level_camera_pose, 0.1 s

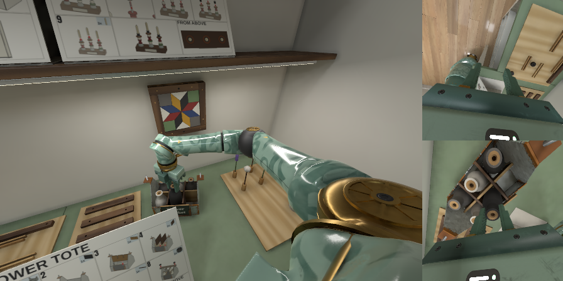R -156 505 402, 1 100 0, 89 0 -45, 28. L -626 404 -105, 0 100 0, -42 0 91, 50. Base. Head -42 34. Camera 1463, 0 56 83, 100 0 0
R461626350501600500589500455028 L343601224500600500458500591050 B500500500 E500500

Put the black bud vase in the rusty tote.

R461633350500600500589500455021 E501500
